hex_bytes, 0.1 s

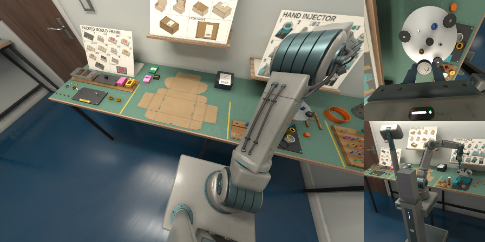R 548 447 436, -1 100 0, 0 0 -100, 38. Base. Camera 635, 0 85 53, 100 0 0

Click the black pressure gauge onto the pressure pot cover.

8597E980A800800800B7A800800800
